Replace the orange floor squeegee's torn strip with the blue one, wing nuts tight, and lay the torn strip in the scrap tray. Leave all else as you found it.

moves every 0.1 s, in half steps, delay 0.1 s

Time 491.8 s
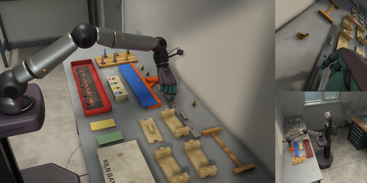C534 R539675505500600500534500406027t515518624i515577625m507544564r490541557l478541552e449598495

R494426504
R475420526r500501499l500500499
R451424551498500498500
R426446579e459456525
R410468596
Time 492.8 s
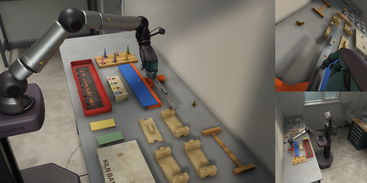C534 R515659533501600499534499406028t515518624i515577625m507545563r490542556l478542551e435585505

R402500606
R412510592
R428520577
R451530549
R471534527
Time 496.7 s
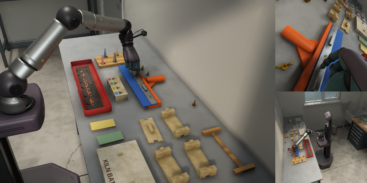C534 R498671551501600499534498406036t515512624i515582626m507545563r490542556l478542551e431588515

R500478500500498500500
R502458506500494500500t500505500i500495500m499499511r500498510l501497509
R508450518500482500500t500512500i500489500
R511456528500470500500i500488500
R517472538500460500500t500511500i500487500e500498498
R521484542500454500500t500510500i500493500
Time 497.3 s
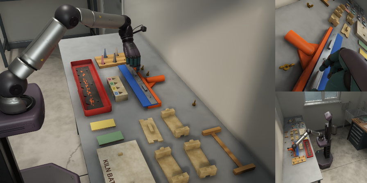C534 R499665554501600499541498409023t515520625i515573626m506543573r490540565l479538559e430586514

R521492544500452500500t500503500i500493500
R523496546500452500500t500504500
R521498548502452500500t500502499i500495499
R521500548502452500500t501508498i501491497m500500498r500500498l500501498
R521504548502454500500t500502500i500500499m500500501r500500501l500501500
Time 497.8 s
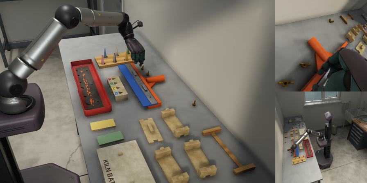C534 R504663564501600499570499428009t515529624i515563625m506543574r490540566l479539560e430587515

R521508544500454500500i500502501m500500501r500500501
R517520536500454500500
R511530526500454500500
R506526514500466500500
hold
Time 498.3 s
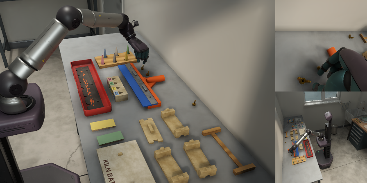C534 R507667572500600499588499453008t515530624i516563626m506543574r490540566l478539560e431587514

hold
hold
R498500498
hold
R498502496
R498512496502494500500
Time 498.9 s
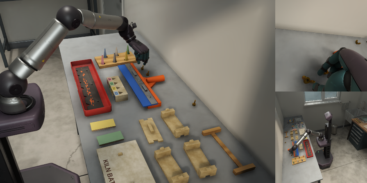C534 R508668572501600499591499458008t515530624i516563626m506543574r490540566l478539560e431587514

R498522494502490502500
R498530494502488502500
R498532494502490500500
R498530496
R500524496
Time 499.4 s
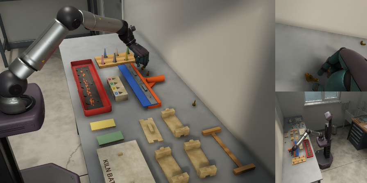C534 R508674572500600500593500464008t515530624i516563626m506543574r490540566l478539560e432587513

R500516498
hold
R498502498
Rt500506500i500494500
hold
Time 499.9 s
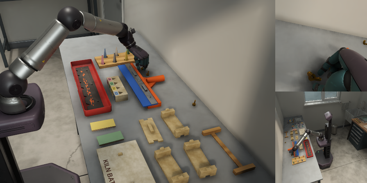C534 R508676572500600500593500464006t515531625i516562626m506543574r490540566l478539560e432588513

Ri500493500
Rt500505500i501493500
Rt500505500i501493499
Rt500505500
Rt500502499
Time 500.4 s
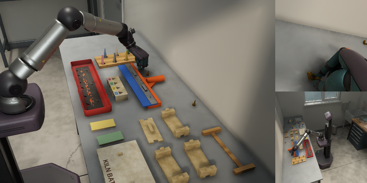C534 R508676572500600500593500464000t515538625i516554626m506543574r490540566l478539560e432588513

Rt501507497i501492497m500500499r500500499l501500499
Rt501510496i502488496m500500497r500500497l501500497
Rt501512495i502487495
Rm500500497r500500497
Rt502512496m500500497r500500497l501500498
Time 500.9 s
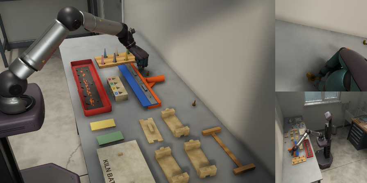C534 R508676572500600500593500464000t515539624i516552626m506544572r490540564l479540557e432588513

Rt502511497m500500497l501500498
R500496498i502489496m500500497r500500497l500500498
R500484498t502512496m500500497r500500497l500500498
R498468498e500494490
R492446496500506500500m501500497r500501497l500501498
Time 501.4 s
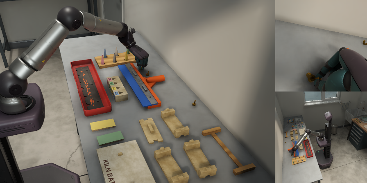C534 R508674572500600500593500464000t515539624i517553626m506544567r490540559l479540554e432587513

R482434492498512498500
R454438485494522496500m500500497l500501498
R424454476492528494500
R413472472492530492500m500501498r500501499l500501499
R417488472494528492500
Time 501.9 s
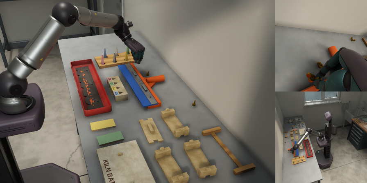C534 R499665569503600497588496452000t515539624i517553626m506544563r490541557l478541551e426581512

R434500479494522496500
R454508483496516498500r499501499
R472508489
hold
R494502496498502500500
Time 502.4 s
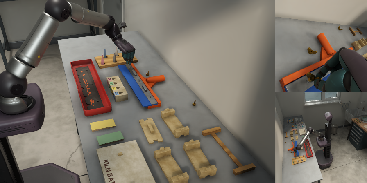C534 R490665566505600494582493443000t515539624i517553626m507545563r490542556l478542551e421579514

hold
hold
R498498498
hold
R496500498500500496500
R494502496
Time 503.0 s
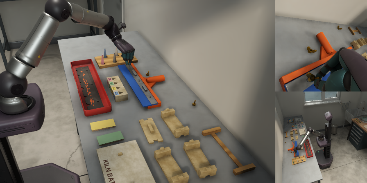C534 R490666566505600493582492443000t515539624i517553626m507545563r490542556l478542551e421579514

R494504496500500494500
R496504496
R498504498
R500506498
R500506498
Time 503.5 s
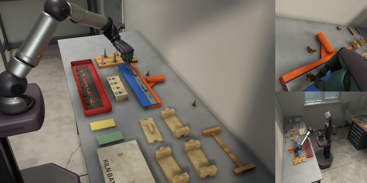C534 R489667566508599493581490443000t515539624i517553626m507545563r490542556l478542551e421579515

R500508496
hold
hold
R498500498
Re508502496
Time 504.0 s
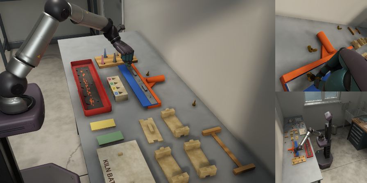C534 R489668566508599493581490443000t515539624i517553626m507545563r490542556l478542551e421579515

hold
hold
hold
hold
R498500498
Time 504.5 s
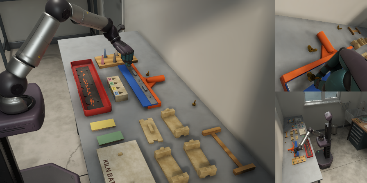C534 R489668566508599493581490443000t515539624i517553626m507545563r490542556l478542551e422579514

R498502498
R498504498
R498504498502502500500
R496504500502514500500
R496502500502530500500
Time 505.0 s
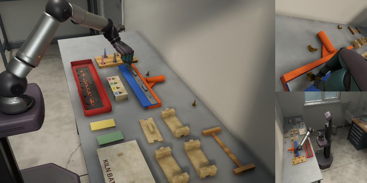C534 R489669566508600494580490441000t515539624i517553626m507545563r490542556l478542551e422580515

R494500502500542500500
R494500502500546500500t501508498i501491497
R496498502500536500500t500503499i500497499
Rt500499500i500501500
Rt500496500i500503500
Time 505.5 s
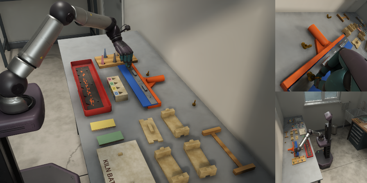C534 R489669567506600492564490424000t515539624i516555626m507545563r490542556l478542551e424585520

Rt500494500i500504499
Rt500493500i499507499m500499505r500500503l501498502
Rt500496500i499507499m500499504r500499504l501497503
Ri499504500m500499508r500498507l500498505
Rt500495500i499506500r500500504
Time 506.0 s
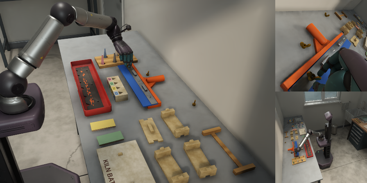C534 R488669567506600492563490423006t515532624i515563625m507544568r490541560l479539554e424586521

R498490496t500490500i500509500m499501504r500500504l500500502
R498482498500498502500i500508500m499500502r500500502l501500502
R496474506502484502500m500500502r500500502
R492472516506470504500m500500502r500500502l501500502
R487480526508458506500m500500502l500500502
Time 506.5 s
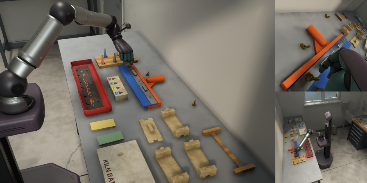C534 R488667568505600493566491425019t515523624i515571625m506543573r490541564l479539558e423585520

R483488534508452506500r500499501
R483498538508448508500r500499501
R483504540508450506500
R487516528506460506500
R492522516504470504500e510500486
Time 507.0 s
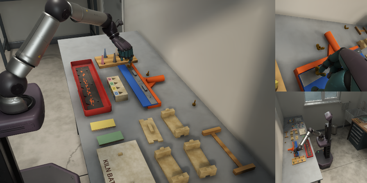C534 R485666575501600499587498451020t515522624i515572625m506543574r490540566l478539559e421579515

R504520504502480502500
R514514496502486502500
R520504488502490500500
R524500480500492500500
R521500470500492500500
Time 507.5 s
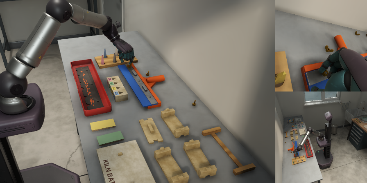C534 R487669575500600500592500461019t515522624i516569625m506543574r490540566l478539559e423579512

R515500464500492500500
R503500458500492500500
R493498460500492500500i499503500
R481498464500492500500
R473498469500492500500i498503500
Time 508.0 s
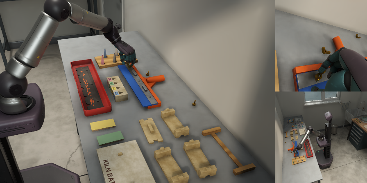C534 R488669569500600500594500466020t515522624i516571625m506543574r490540566l478539559e422575507

R466498479500492500500
R462498491500492500500i499500500
R464500503500490500500i499498500
R466500513500490500500i500497500
R474498521500490500500i500495500
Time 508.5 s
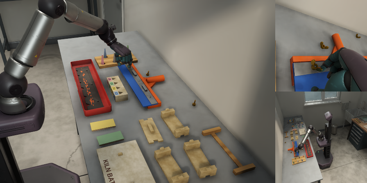C534 R483669567500600500596500471022t515522624i514576626m506543574r490540566l478539559e419572505

R483498528500490500500i501494500
R495498532500490500500i501493500
R505498532502490500500i501493499
R515498528502490500500i502493499
R524500520502490500500
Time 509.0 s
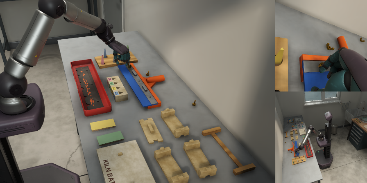C534 R481669573500600500597500477019t515522624i514570625m506543574r490540566l478539559e419573507

R532500509500488500500
R534500497500488500500
R532498485500488500500i500503501
R529498475500490500500i499505501
R521498466500490500500i499506501
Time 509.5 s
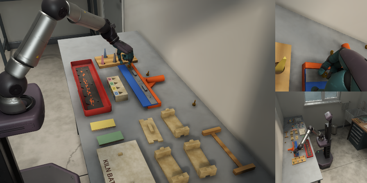C534 R487669573500600500599500486017t515522624i516566625m506543574r490540566l478539559e422575506

R511498462500490500500i499507501e505488468
R501498460500490500500i499507501
R491498460500488500500
R481500462500488500500i498505500
R471500471500488500500
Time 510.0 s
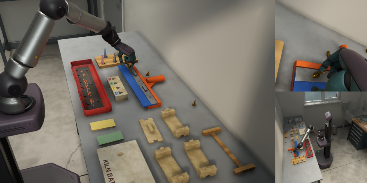C534 R488669567500600500600500493021t515522624i515574626m506543574r490540566l478539559e421571500

R464500483500488500500
R462498493500490500500i499498499
R466498505500490500500i500496499
R470498515500488500500i500494499
R478498524500488500500i501493500
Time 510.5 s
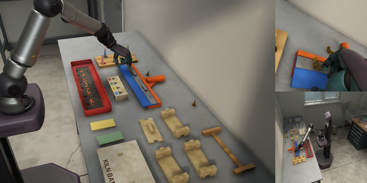C534 R482669566500600500600500501023t515522624i514577625m506543574r490540566l478539559e418569498

R485498530500486500500i501492500
R497498530502486500500i502492500
R509498530502486500500i502493499
R522500524502486500500i501496499
R528500517500488500500
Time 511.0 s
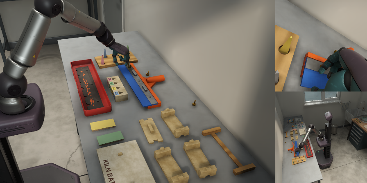C534 R481669571500600500600500510017t515522624i516566624m506543574r490540566l478539559e419570499

R522500506i500502501
R514500502i500504501
Ri500505501
R502498498i499505501
Ri499506501
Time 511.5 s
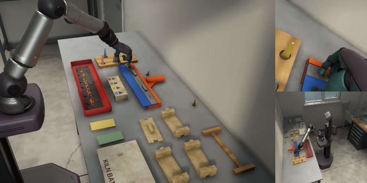C534 R484669573500600500599500513018t515522624i516567625m506543574r490540566l478539559e421571500

Ri499506501
Ri499506501
hold
R500498496500498500500i499505500
R508498494500496500500
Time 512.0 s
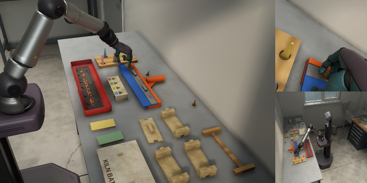C534 R484669573500600500599500513020t515522624i515571626m506543574r490540566l478539559e421571499

R518498488500492500500
R524498480500490500500
R525500472502488500500
R519500466502486500500i499502500
R511498460500486500500
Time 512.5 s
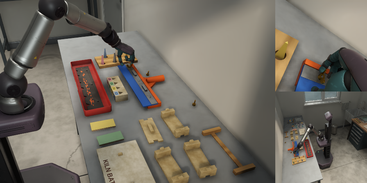C534 R488669570500600500598500520020t515522624i515572625m506543574r490540566l478539559e422571496

R499498458500486500500
R489498460500486500500
R477500466500486500500i499499500
R469500473500486500500
R466500485500486500500i500496500
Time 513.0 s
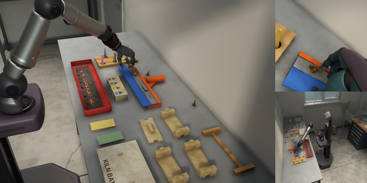C534 R486669563500600500596500529022t515522624i514576626m506543574r490540566l478539559e420568491

R464500495500486500500i500495500e490490484
R468498507500486500500i501494499
R472498515500486500500i501493499
R481498526500484500500i501492499
R491498530500484500500
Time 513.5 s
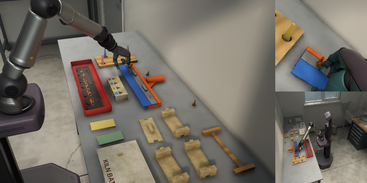C534 R481669564500600500593500538020t515522624i514572625m506543574r490540566l478539559e419567489

R503500530500484500500i501495500
R513500528500484500500i501497500
R524500520500484500500i501500500
R530500513500484500500i501502500
R536500501500484500500i500505500
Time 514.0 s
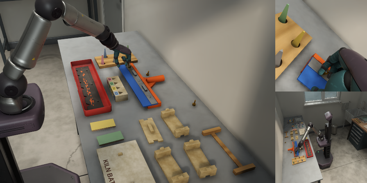C534 R483669570500600500588500548016t515522624i516565624m506543574r490540566l478539559e423570489

R536498491502484500500i500506501
R534498479502484500500i499507501
R529498471502484500500i499508501
R519498462500486500500i498507501
R511498458500484498500i498507501
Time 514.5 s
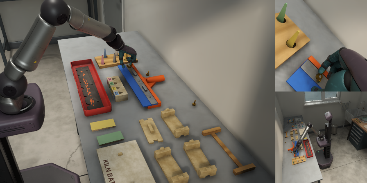C534 R489669567500600500582500557019t515522624i516571625m506543574r490540566l478539559e428572484

R499498456500486500500
R491500456500484500500
R479500464500484500500i498497500
R473500471500484500500i498495499
R468500485498484500500i499493499
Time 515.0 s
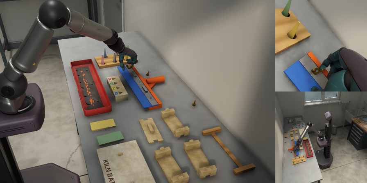C534 R487669561500600501575499566024t515522624i514579626m506543574r490540566l478539559e428571476

R466500495498484500500i500491499
R470500509500484500500i500492499
R476500518500484500500i501491499
R486500524500484500500i501491499
R495502528500482502500i501492499
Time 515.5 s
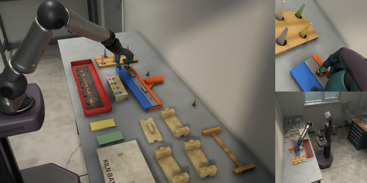C534 R483669562501600500568499573021t515522624i514573625m506543574r490540566l478539559e428571474

R507500528500482500500i501496500
R519498526500482500500i500502500e550544485
R528498519500482500500i500504501e550548481
R534498509500482500500
R536498497500482500500
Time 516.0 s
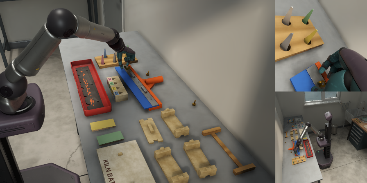C534 R486670567500600500558500581020t515522624i515571625m506543574r490540566l478539559e438580471

R534498489502482500500
R522490490
R506480496500492500500
hold
R494486502
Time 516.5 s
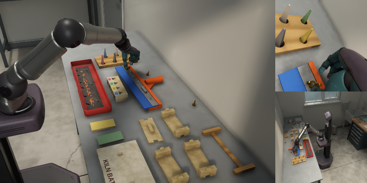C534 R490668567500600500551500586020t515522624i515571626m506543574r490540566l478539559e442585467

R496494500
hold
hold
R498488498
R498482498500502500500t500505500i500494500
R496482496500514500500t500510500
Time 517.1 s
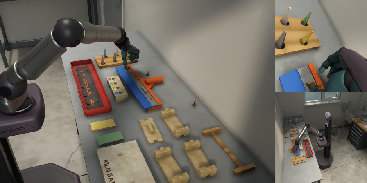C534 R490667567500600500551500586020t515522624i515571626m506543574r490540566l478539559e441584467

R494488492500526500500t500507501i500494500
R490494490500538500500t500504500i500494500
R488496488502542500500t500499500i500498500
R490496488502544500500t500504499i500494499m500500499r500500499l501500499
R490496488502544500500t500502500i500498500m500500501r501500500l501500500
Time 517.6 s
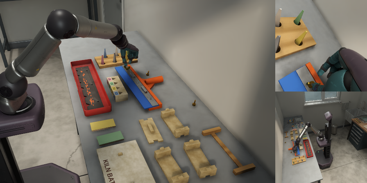C534 R489665566500600500567500575008t515530624i515563626m506543574r490540566l478539559e433575473

R494496490500532498500t500503499i500495499m500500499r500500499l501500499
R496496494t500503499m500500497r500500498l500501498
Rt500500501i500501500m500501500r500500501l500500501
Rt500499501m500500501r500500501
hold
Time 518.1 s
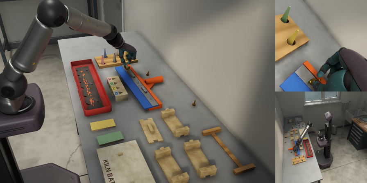C534 R488665565500600500578500562003t515533624i516559625m506544573r490540565l479539559e427571478

hold
R498504498e508504496
R498510498
R498516496
R500518496500500502500
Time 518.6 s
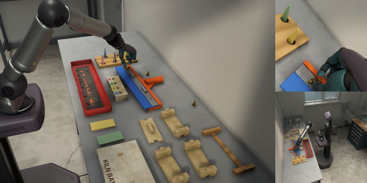C534 R488666564500600500578500562005t515532625i516561625m506544574r490540566l479539560e428571478

R500520496
R500520498500506502500
R498514498500534500500
R498508498500570500500
R498500500500602500500e446484603
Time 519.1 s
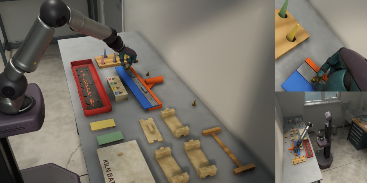C534 R488670564499600500586501551005t515532625i516561625m506544574r490540566l479539560e426570484

R500496500500622498500
R500494498500632498500
R500496498498638498500e496536604
R500496496498640498500
R498496496498640498500t504503500i499500500
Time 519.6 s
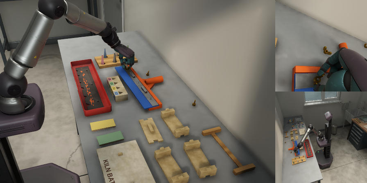C534 R488670565499600501595502469007t511530625i516561626m506544574r490540566l479539560e421573504

R496496496498610498500t506504499
R494496496498570500500
Rt509505499
R496496496
Rt510505499i498500499
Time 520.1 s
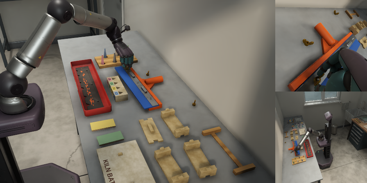C534 R488670564499600500570501428007t510530624i516561626m506544574r490540566l479539560e424580514

Rt511506499
R498496498500504500500t512506499
R500496496500530500500t513506499
R500496496500566500500t508505499e525550539
R500496498500574500500t505506499i500496499m500500498r500500498l500501498
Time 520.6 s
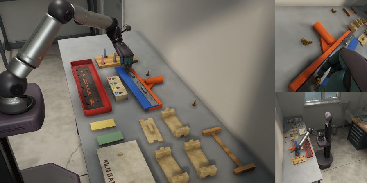C534 R488670564499600500561501421007t511530624i516562625m506544574r490540566l479539560e425583516

R498496498t504506499m500500497r500500497l501500497
R496496498498528500500m500500497
Rm500500497r500500497l500500498
hold
hold
